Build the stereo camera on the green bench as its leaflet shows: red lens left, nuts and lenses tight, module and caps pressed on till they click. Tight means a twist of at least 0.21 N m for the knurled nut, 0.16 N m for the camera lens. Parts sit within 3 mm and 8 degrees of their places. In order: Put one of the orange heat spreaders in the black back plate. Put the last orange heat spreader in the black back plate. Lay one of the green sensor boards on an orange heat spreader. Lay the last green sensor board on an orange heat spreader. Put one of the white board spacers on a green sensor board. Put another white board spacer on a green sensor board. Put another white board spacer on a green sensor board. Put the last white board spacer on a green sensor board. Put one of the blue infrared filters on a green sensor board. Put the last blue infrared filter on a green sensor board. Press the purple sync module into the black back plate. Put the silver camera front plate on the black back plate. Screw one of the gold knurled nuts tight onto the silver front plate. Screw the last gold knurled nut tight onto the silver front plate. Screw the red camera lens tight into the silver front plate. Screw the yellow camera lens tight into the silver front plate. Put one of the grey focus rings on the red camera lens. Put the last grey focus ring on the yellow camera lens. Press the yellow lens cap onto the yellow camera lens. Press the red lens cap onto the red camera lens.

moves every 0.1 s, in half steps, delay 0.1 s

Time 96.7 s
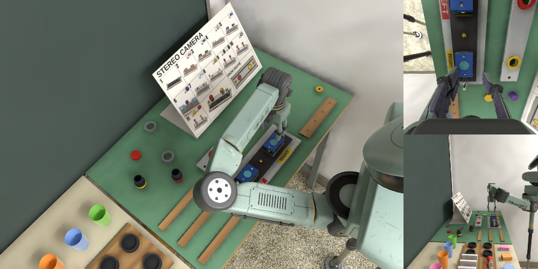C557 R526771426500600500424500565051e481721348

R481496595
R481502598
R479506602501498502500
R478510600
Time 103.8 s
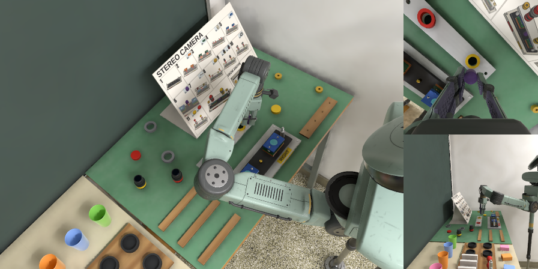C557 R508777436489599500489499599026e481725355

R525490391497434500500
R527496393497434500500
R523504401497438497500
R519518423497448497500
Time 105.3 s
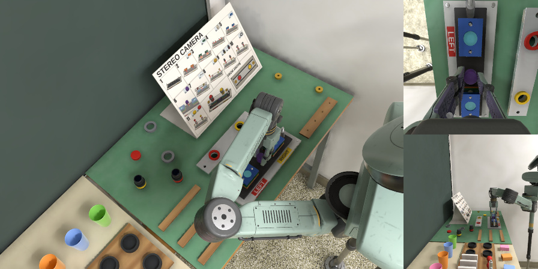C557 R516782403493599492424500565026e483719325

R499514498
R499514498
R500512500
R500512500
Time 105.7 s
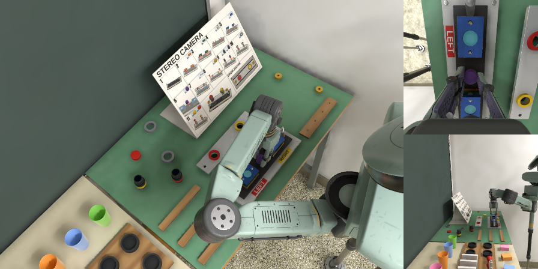C557 R516785403493599492424500565026e482720325

R500514500
R500514500
R500514500
R500516500
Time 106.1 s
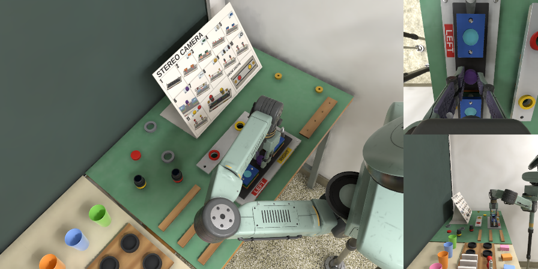C557 R516786403493599492424500565026e482720326

R500514500
hold
hold
R500506500
R500500500
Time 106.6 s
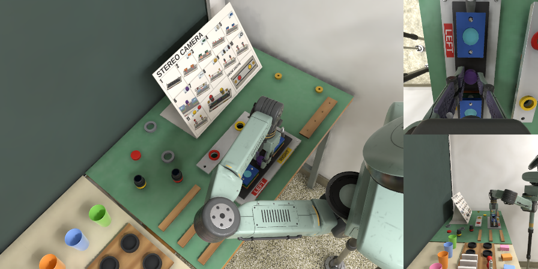C557 R516787403493599492424500565026e482720326

R500498500
hold
hold
R500498500500500500515
R500498500500500500512
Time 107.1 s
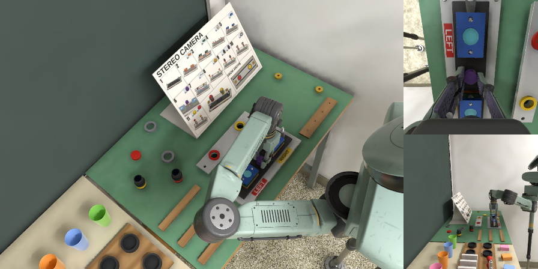C557 R516787403493599492424500565026e482721326

hold
hold
hold
hold
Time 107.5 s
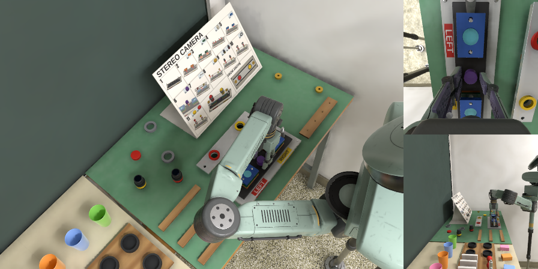C557 R516787403493599492424500565038e482720326

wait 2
R500488500
R498476501
R494462505502500499500
R486456512503500497540
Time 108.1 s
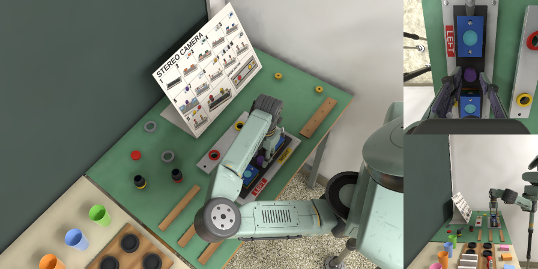C557 R516783403493599492424500565038e483719326

R468462527503500497500
R448472544503500497500
R432482559505500496500
R426492564506500495500
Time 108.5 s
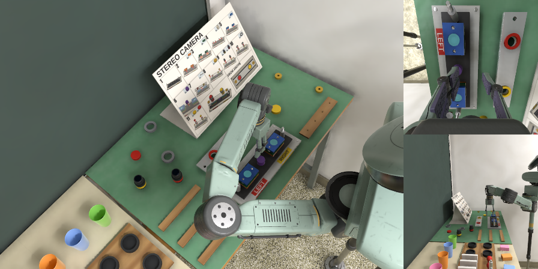C557 R507775410496600495424500565053e483719327

R426500564505500496500
R432508559506500498500
R448520544506500498500
R464530528504500499500
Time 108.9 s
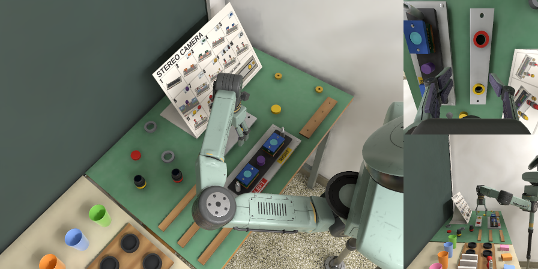C557 R492776423500600498424501565078e480723334

R482528516
R494520505
R500512500
R500506500
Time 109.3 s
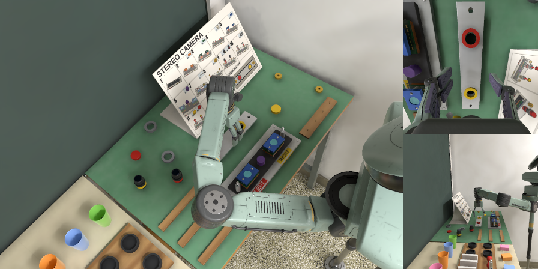C557 R489781426500600499424500565078e479726337

hold
R500502500
hold
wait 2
R499512498
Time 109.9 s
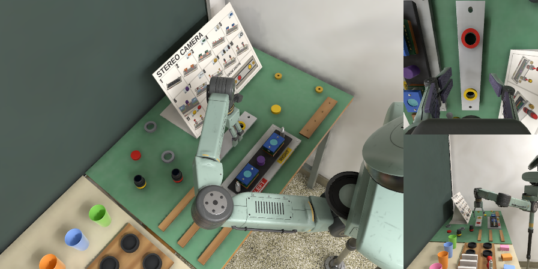C557 R488782426500600500424500565078e479727337

R500524497
R499536498
R499540498
R500532500
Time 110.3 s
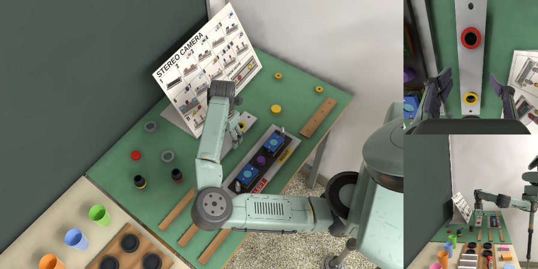C557 R488787426500600500424500565078e478729336

R500518500
R500508500
hold
hold
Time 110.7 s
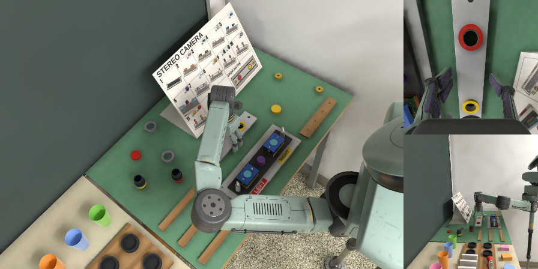C557 R488791426500600500424500565078e478731336

R500500500502500499469
hold
hold
hold
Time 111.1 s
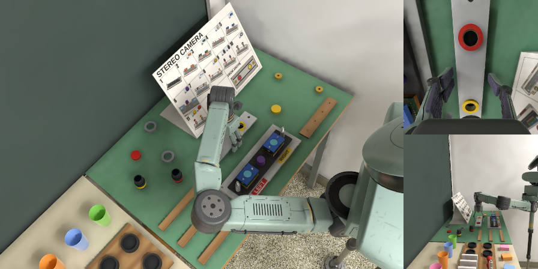C557 R488791426500600500424500565069e478732336

hold
hold
hold
hold
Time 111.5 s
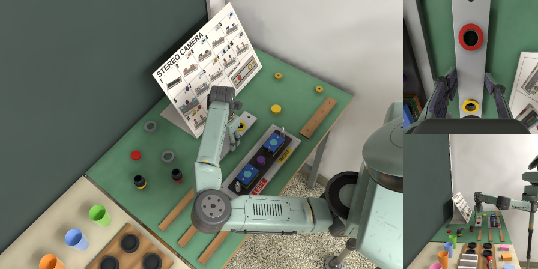C557 R488791426500600500424500565056e478732336

hold
hold
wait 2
R500488500
R502474499
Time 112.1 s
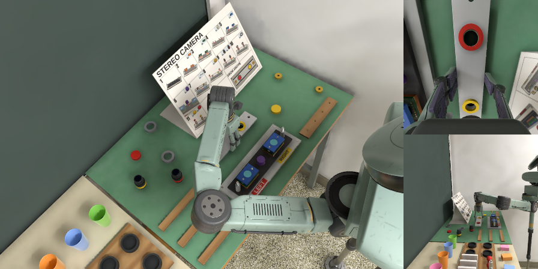C557 R488791426500600500424500565056e478732336

R511456491
R524442479
R545438464
R559442449
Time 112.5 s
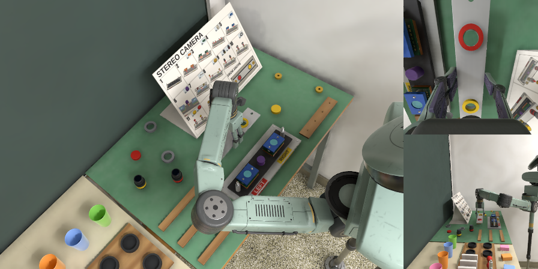C557 R492781423500600501424500565056e479727334

R567448443
R571454442
R568462444
R559474449
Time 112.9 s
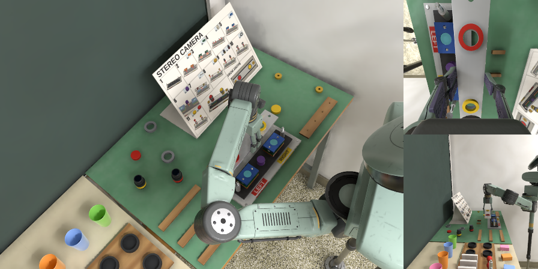C557 R507771410500600501424499565056e482720324

R544494462
R530510477
R516516489
R506514495
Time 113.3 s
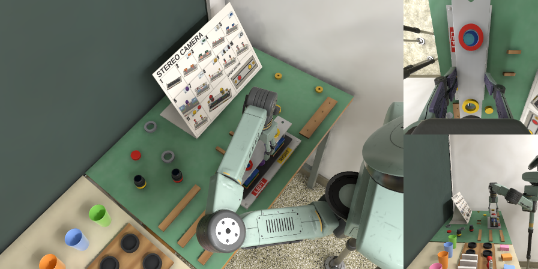C557 R516770403500600500424500565056e484719318

R502510499
R500504500
hold
hold
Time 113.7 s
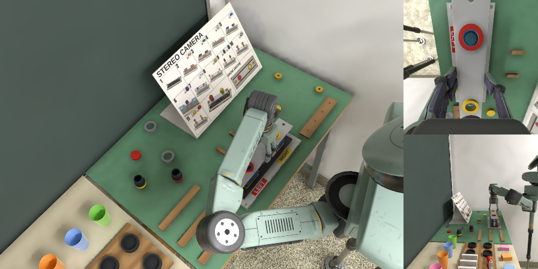C557 R516773403500600500424500565056e484720318

R500498500
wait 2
R500506500
R499514498498498501500
R499514498
R500510500500500500500
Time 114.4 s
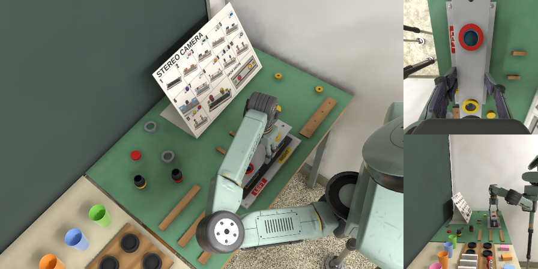C557 R516775402500600500423500564056e484720318

R500518500
R500524500
R500520500
R500512500
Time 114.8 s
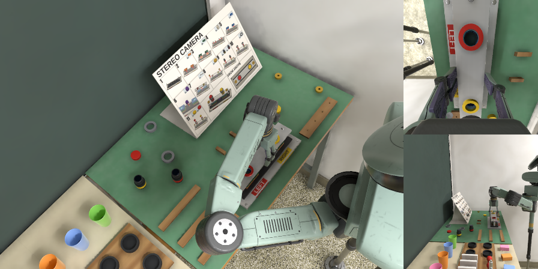C557 R516779402500600500423500564056e483722318

R500506500
hold
hold
R500502500500500500514
R500502500500500500512
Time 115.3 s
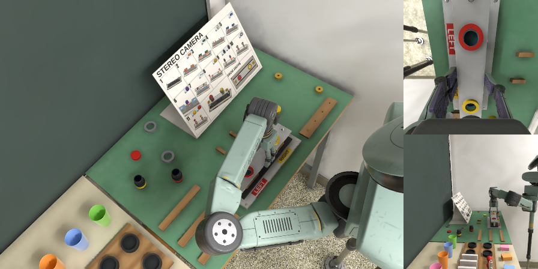C557 R516780402500600500423500564056e483722318

hold
hold
hold
hold
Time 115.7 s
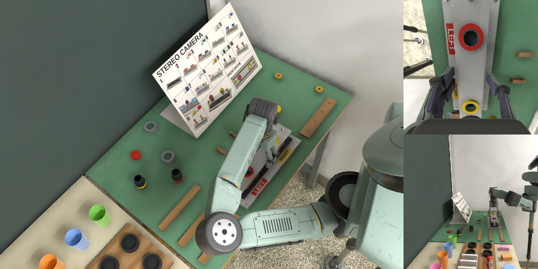C557 R516781402500600500423500564068e483723318

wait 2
R500488500
R500476500
R505464506500494500500
R513460515500486500480e503478521
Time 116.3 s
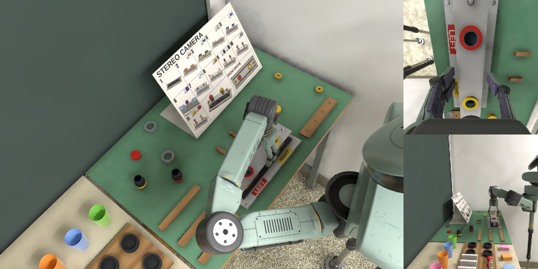C557 R516777403500600500423500564068e483722318

R527466535500478500500e492492552
R543476553500474500500e491490579
R553488565500470500500e493490596
R560496573500466500500e496492606
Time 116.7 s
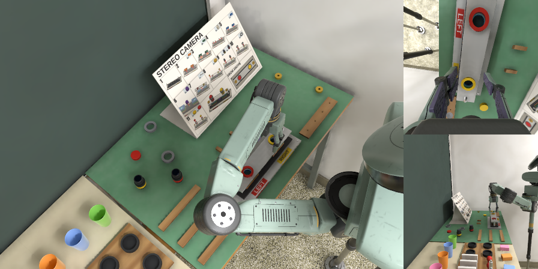C557 R523770411500600500413500550051e483718328

R559502576500466500500e500502611
R558506574500466500500e506506605
R559506576502464499500e513514607
R561506574503466500500e518514601
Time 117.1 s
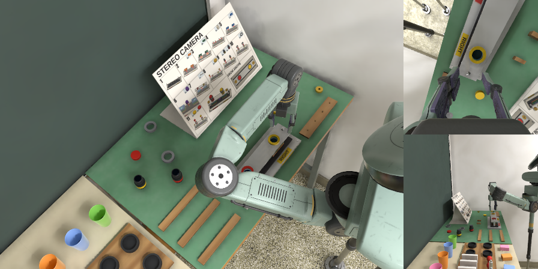C557 R536771428500600499403500525048e483718353

R561508574501466502500e528500594
R559508576502466499500e534502592
R558506574502466499500e536516591
R559508576503466500500e543510587
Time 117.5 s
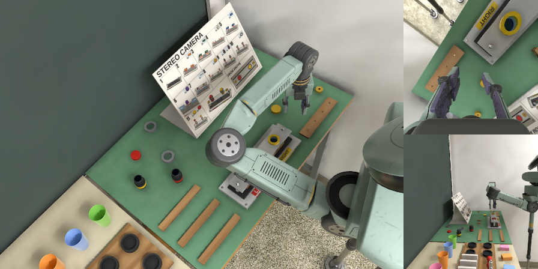C557 R551772446500600499400500496048e491720380

R559508576503466500500e549500579
R559508576503466500500e555492574
R558510574500466500500
R557512572502466499500
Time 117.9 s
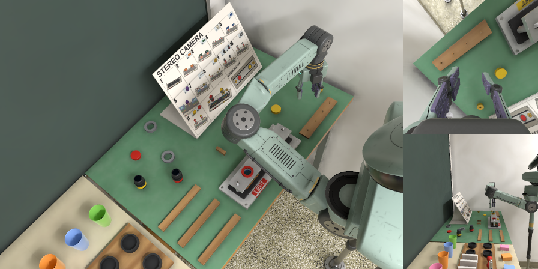C557 R563774461500600499404500473048e500720393

R555518571503466500500
R550524565503468500500
R540534553503472500500
R526540536503478500500
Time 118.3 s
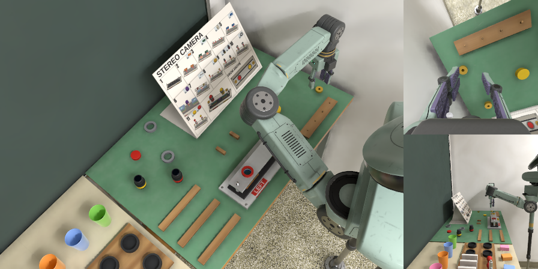C557 R575779475500600499413500450048e514720407

R511532516502488499500
R502522506502494499500
R498512501
hold
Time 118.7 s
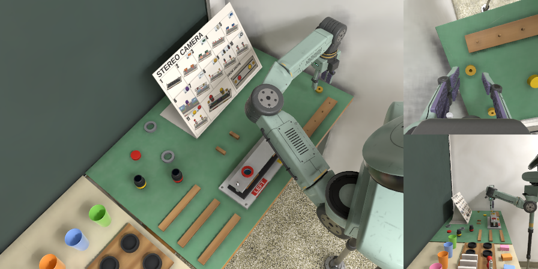C557 R577785479500600500418500443048e518723411

hold
R500500500
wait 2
R502510499
R502520499
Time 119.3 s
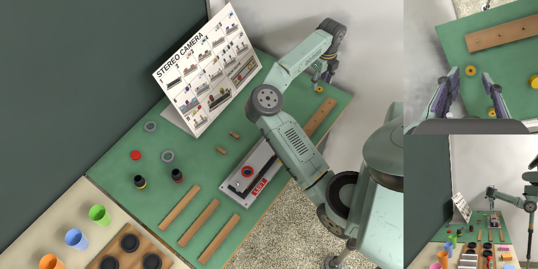C557 R577785479500600500418500443048e517724411

R502528499
R502532499
R500526500
R500514500
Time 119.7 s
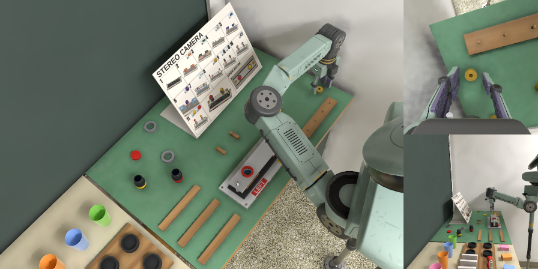C557 R578792479500600500418500443048e517726412

R500504500
R500502500
R500500500500500500470
R500500500
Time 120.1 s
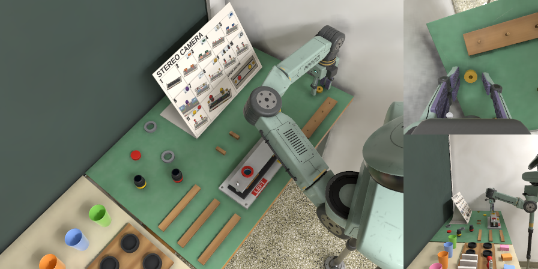C557 R578793479500600500418500443048e517727412

hold
hold
hold
hold
